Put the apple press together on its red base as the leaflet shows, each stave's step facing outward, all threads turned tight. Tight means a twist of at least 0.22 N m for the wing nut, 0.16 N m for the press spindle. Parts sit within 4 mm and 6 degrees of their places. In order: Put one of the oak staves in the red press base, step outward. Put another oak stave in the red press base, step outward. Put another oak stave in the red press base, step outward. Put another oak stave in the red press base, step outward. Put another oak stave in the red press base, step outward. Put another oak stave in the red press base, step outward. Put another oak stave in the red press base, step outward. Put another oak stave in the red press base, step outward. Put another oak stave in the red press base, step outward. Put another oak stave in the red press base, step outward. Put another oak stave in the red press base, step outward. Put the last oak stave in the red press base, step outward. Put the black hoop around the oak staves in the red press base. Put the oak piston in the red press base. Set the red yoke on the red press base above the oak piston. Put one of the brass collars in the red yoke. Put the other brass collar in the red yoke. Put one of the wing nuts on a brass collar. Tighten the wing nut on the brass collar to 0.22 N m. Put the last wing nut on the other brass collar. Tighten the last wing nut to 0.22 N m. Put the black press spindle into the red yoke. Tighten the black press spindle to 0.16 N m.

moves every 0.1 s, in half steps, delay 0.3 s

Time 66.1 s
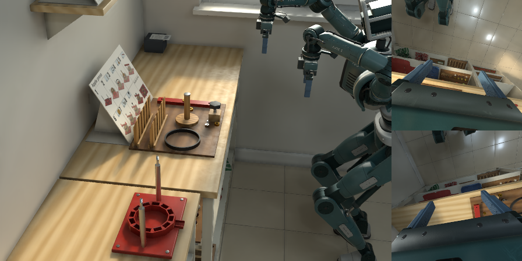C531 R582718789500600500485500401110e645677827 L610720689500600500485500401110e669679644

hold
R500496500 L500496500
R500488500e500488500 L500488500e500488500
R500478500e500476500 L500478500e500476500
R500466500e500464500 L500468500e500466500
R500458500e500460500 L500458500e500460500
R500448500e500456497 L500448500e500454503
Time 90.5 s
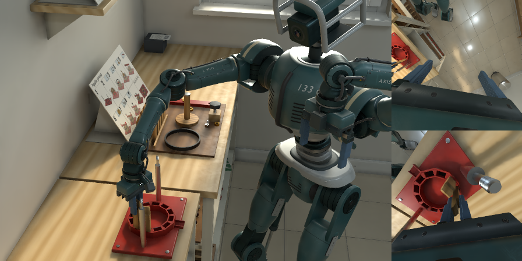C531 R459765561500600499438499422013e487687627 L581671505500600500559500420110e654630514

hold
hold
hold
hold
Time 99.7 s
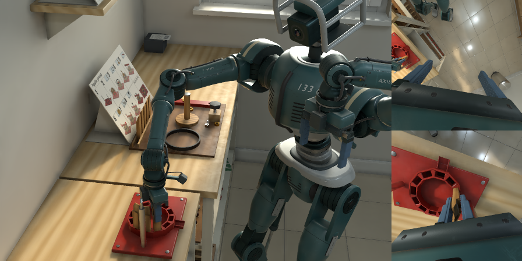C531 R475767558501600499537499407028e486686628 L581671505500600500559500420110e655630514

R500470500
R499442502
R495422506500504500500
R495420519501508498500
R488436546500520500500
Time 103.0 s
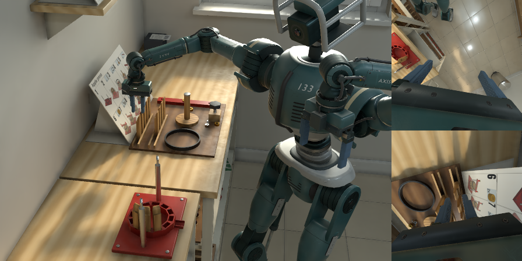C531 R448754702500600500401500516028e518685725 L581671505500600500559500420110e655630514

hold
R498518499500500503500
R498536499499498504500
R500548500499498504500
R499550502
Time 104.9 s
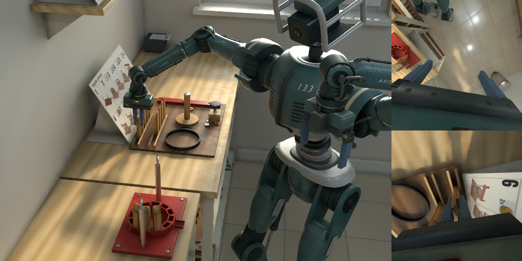C531 R448765702497600499401497516013e517684724 L581671505500600500559500420110e655630514

R505484388501488498500
R506492376501486498500
R507492372498486499500
R507492372498486499500
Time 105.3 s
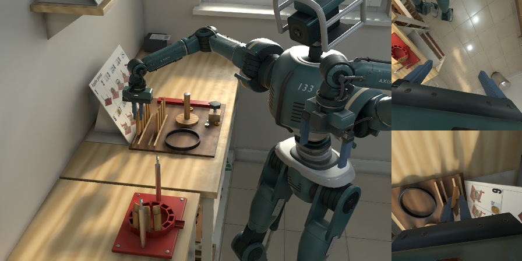C531 R449756688497600499401497511013e513683722 L581671505500600500559500420110e655630514

R507492372498486499500
R507492372500486500500
R507490372500486500500
R507490372500486500500
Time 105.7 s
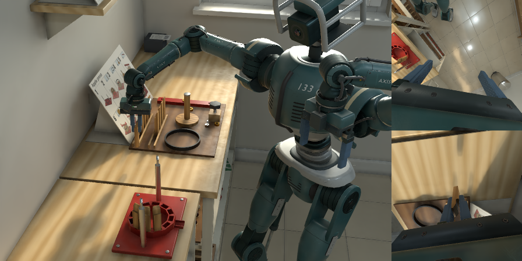C531 R450755661498600499400498500013e500679711 L581671505500600500559500420110e655630514

R506492374498486499500e448484407
R506492374498484499500e452482398
R506490374500486500500
R507490372500486500500
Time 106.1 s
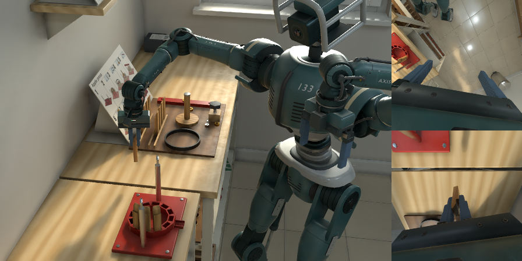C531 R451753634499600500401499490013e488676693 L581671505500600500559500420110e655630514

R507492372500486500500
R507492372498486499500
R506492374500486500500
R506490376500486500500
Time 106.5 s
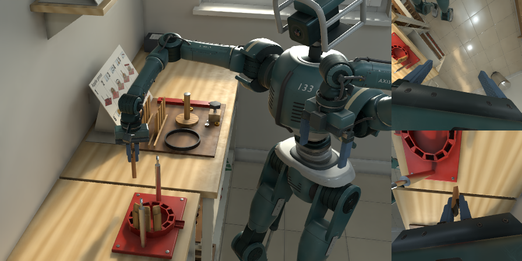C531 R453751607500600500402500479013e481674670 L581671505500600500559500420110e655630514

R507494382499486502500
R506508404499488502500
R503524430499492502500
R500538464
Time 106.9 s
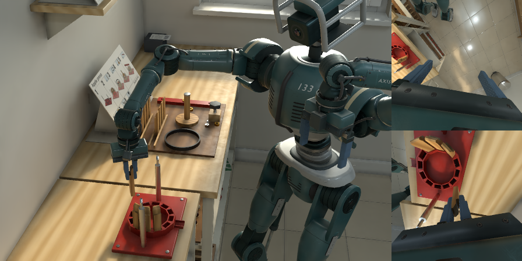C531 R454749580500600500405501469013e481677645 L581671505500600500559500420110e655630514

R500542487
R498530499
hold
hold
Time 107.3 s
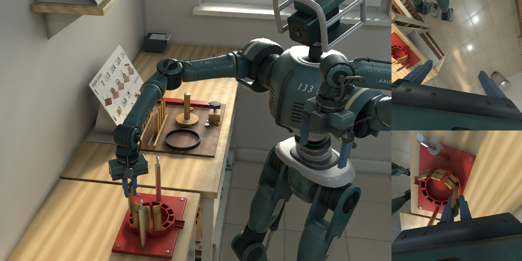C531 R454755568500600500406500465013e484682634 L581671505500600500559500420110e655630514

hold
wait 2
R502510501498498499500
R502520501
R502528501
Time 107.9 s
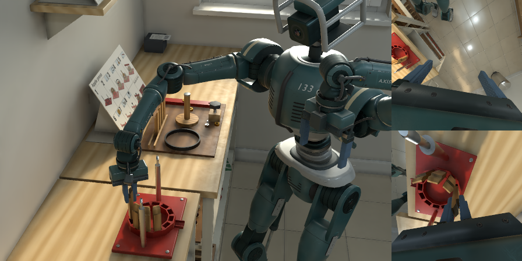C531 R454757568500600500406499465013e484683634 L581671505500600500559500420110e655630514

R500530500500498500500
R501530498
R502530501
R500522500
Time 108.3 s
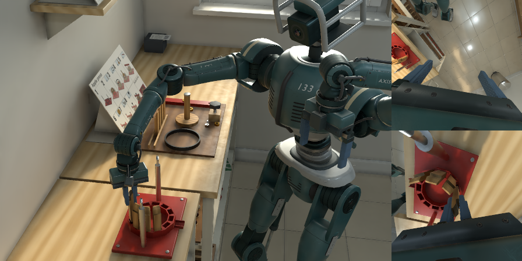C531 R455762568500600499407500464013e484685634 L581671505500600500559500420110e655630514

R500510500500500500515
R502504501
hold
R500500500
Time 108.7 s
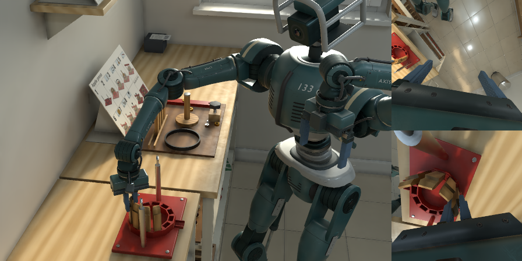C531 R454767568500600499407500463013e485688632 L581671505500600500559500420110e655630514

hold
hold
hold
R500474500
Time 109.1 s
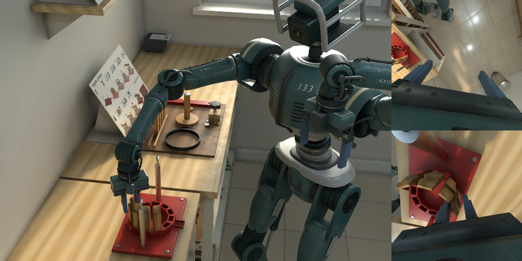C531 R455767568500600499407499463028e485688633 L581671505500600500559500420110e655630514

R499446502e494460511
R498422506e491448518
R502420517500502500500
R504436544501506498500
R506458575501508498500
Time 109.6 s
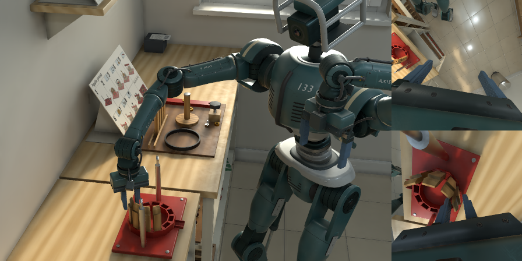C531 R454760568500600499407499463028e484681635 L581671505500600500559500420110e655630514

R505480605500512500500
R506492623500514500500
R510498631501514498500
R510498631501514498500
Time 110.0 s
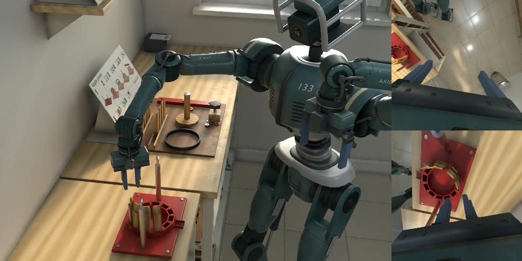C531 R456748579500600499405499467028e480674652 L581671505500600500559500420110e655630514

R510500631501514498500
R509498633501514498500
R509498633503514500500
R510498631503514500500
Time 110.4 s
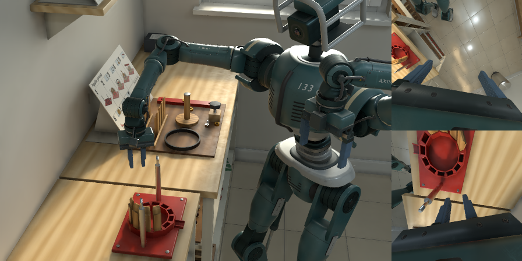C531 R458747607499600499403499478028e483673679 L581671505500600500559500420110e655630514

R510498631501514498500
R509498630501514498500
R509498630501516498500
R509498630503516500500
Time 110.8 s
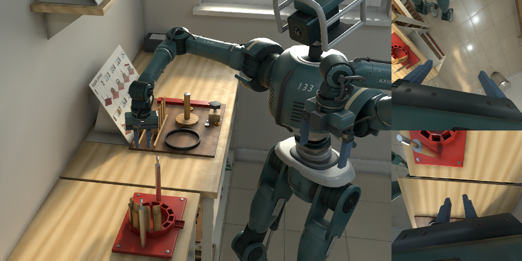C531 R460746634500600499401499488028e494676703 L581671505500600500559500420110e655630514

R509496630502514501500e589534571
R509496630500514500500e591540562
R512498630501514498500
R510498631501514498500
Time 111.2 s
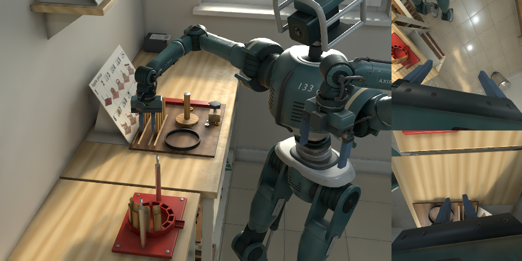C531 R462746662500600500400500499028e512682721 L581671505500600500559500420110e655630514

R509498630503514500500
R509500623503514500500e566522523
R507512599503510500500
R505526572500508500500
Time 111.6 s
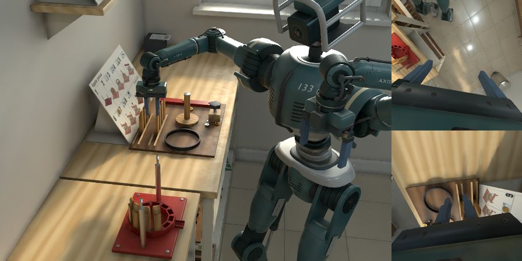C531 R465745690500600499400500509028e530688730 L581671505500600500559500420110e655630514

R501538541
R501542516
R500530503
R500514500
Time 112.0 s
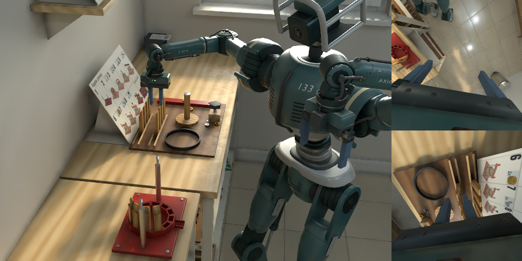C531 R466749709500600499401500516028e537691733 L581671505500600500559500420110e655630514

hold
hold
hold
R498516499500500503500e503508500
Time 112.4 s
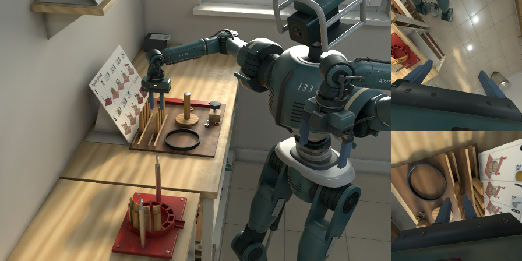C531 R466754710500600500401500516028e537690733 L581671505500600500559500420110e655630514

R497536500499500504500e503508500
R497550500499500504500e503508500
R499552502
R500546500
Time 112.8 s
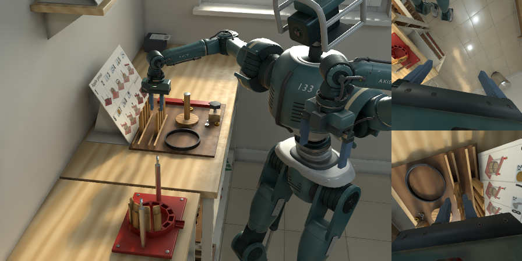C531 R466758710498600500401498516028e537691733 L581671505500600500559500420110e655630514

R500536500500500500472
R500522500
R500510500
R500504500
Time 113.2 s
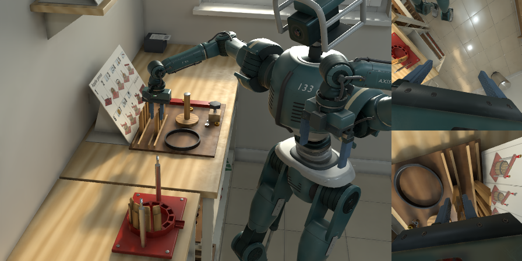C531 R466767710498600500401498516025e536692732 L581671505500600500559500420110e655630514

hold
hold
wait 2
R501476498500498500500
R502452494500496500500e515504504
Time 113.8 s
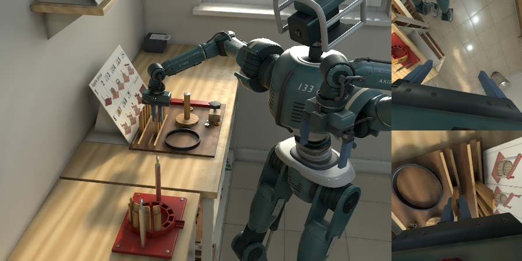C531 R466768710498600500401498516013e535691732 L581671505500600500559500420110e655630514

R507444475500486500500
R510452447500474500500
R517468415500458500500
R524484390500444497500e470492493
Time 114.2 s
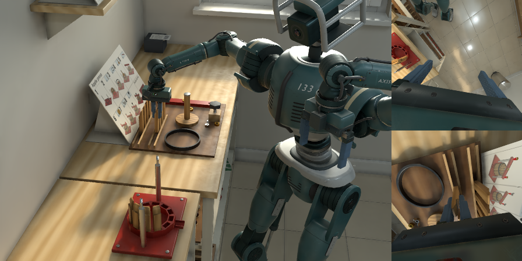C531 R466761708497600499401497512013e537692732 L581671505500600500559500420110e655630514

R526492377500436497500e454492485
R526492374498436499500e442482481
R527492372498436499500e429478471
R529494373500436500500
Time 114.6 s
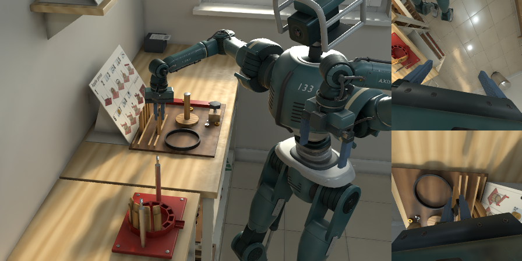C531 R471756686498600499403498474013e531690731 L581671505500600500559500420110e655630514

R526490374500436500500
R529492373500434497500
R527492372498436499500
R526492374498436499500
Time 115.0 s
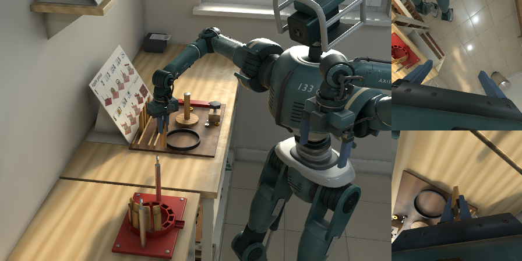C531 R476754660499600499426498433013e515684723 L581671505500600500559500420110e655630514

R526492374500436500500e411462392
R526492374500436500500e420460381
R526490374500436500500
R529490373498436499500
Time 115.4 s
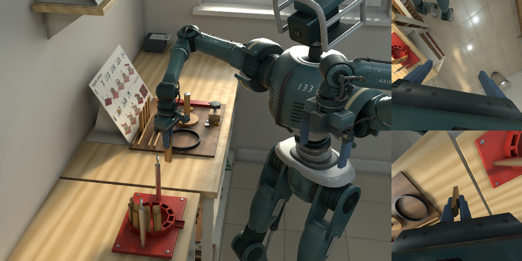C531 R482753633500600499465499406013e494676704 L581671505500600500559500420110e655630514

R526492374498436499500
R519492373498434499500
R507492372500434500500e485492368
R494492372499434502500e496498374
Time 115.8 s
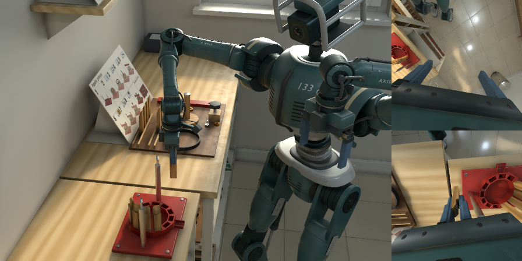C531 R488751606501600500512500401013e482671676 L581671505500600500559500420110e655630514

R480490374499436502500e506502384
R474494382497440500500
R474508405499450502500
R480526434499464502500
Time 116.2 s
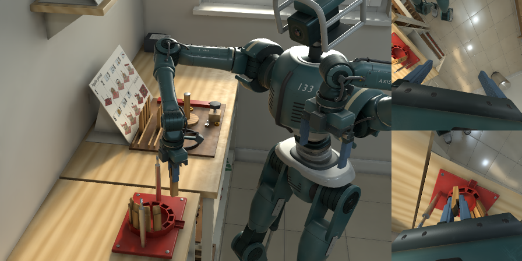C531 R487749579501600501557500418013e481670649 L581671505500600500559500420110e655630514

R487538465499480502500
R493542487
R496530499
R499512502500500500500
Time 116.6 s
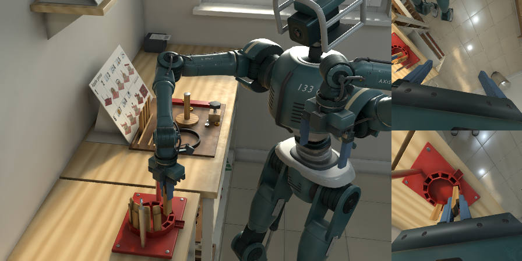C531 R483753563500600500578500437013e484676635 L581671505500600500559500420110e655630514

hold
R499500502
hold
hold
hold
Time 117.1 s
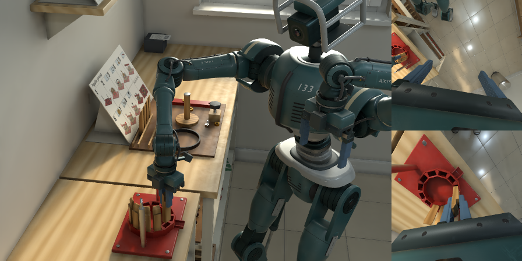C531 R483757563500600500578500437013e484678634 L581671505500600500559500420110e655630514

R498510499498500499500
R497520498
R497528500498500499500
R500530500
R500530500
R500530500
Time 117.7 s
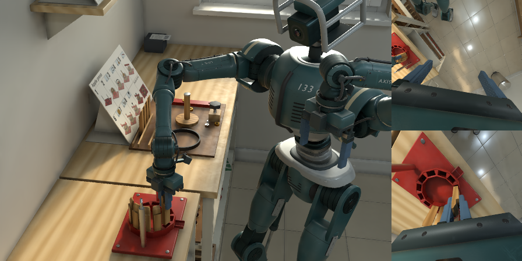C531 R482761563501600499578499437013e484680634 L581671505500600500559500420110e655630514

R500522500
R500510500500500500515
hold
hold
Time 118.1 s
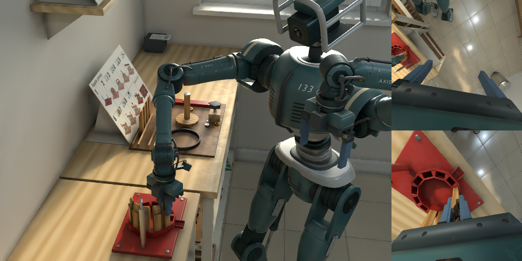C531 R482767563501600499578499437013e484684633 L581671505500600500559500420110e655630514

hold
hold
hold
R500472500
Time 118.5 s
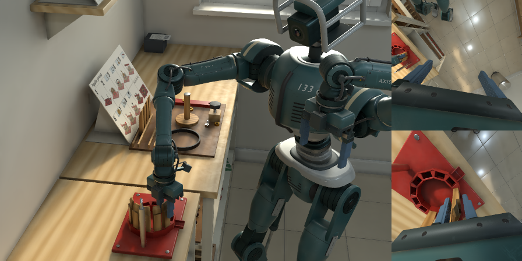C531 R482767563501600499578499437028e484684633 L581671505500600500559500420110e655630514

R500440500
R498406503500502500500
R497386510500506500500e495434526
R494376528500514500500e494430541
R488384551502524501500e494434561
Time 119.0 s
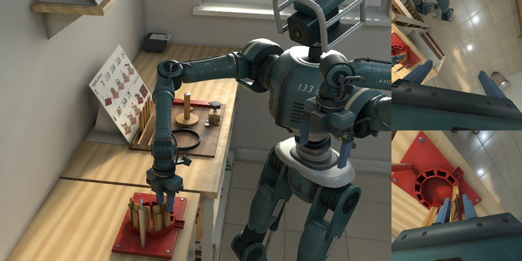C531 R482756563501600499578499437028e484678635 L581671505500600500559500420110e655630514

R480408578500540500500e493448585
R475434602501552498500e495462605
R473466621501560498500
R473490628503564500500
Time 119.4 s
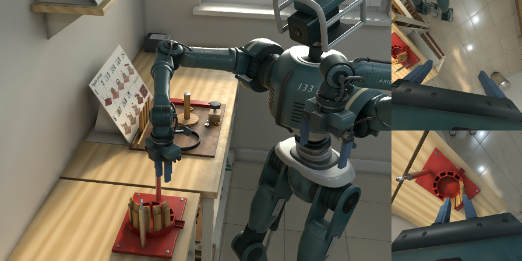C531 R480732573500600498565499424028e482664648 L581671505500600500559500420110e655630514

R470510631503566500500
R469518630501566498500
R470522631500566500500e533520618
R472520629502566501500
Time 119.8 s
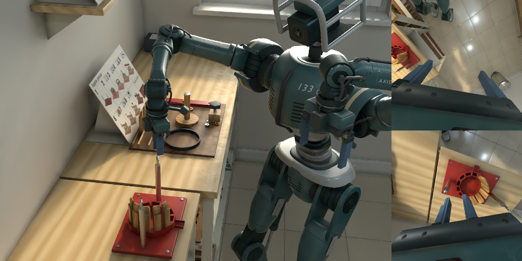C531 R474728600500600499525499403028e483663674 L581671505500600500559500420110e655630514

R473520628503564500500
R473520628503564500500
R472520629501564498500
R470518628500564500500
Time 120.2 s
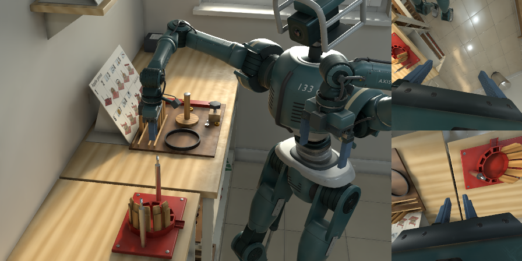C531 R468732627500600499477499403028e492669698 L581671505500600500559500420110e655630514

R470518628502564501500
R472520629503564500500
R472520629503564500500
R470518628502564501500
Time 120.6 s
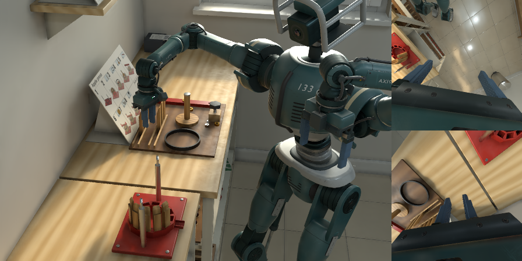C531 R462736654499600499435499424028e505679716 L581671505500600500559500420110e655630514

R471518627500566500500e548530529
R471520627501566498500e541530522
R471520627503564500500
R472520622502560501500
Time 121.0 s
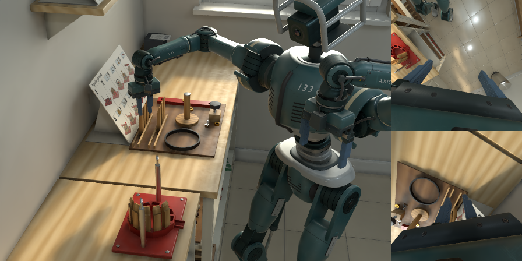C531 R456740682500600499407500463028e518686725 L581671505500600500559500420110e655630514

R478530604502550501500
R482538577502538501500
R487546543502522501500
R493546515502508501500e497504498
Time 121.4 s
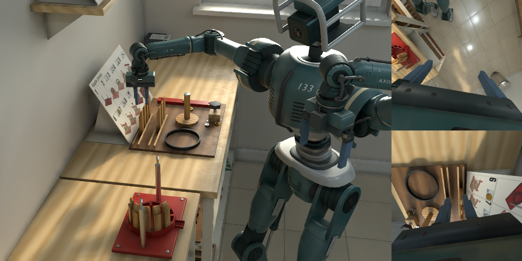C531 R451746707500600499400500506028e523689727 L581671505500600500559500420110e655630514

R499530502
hold
R500502500500500500500
hold
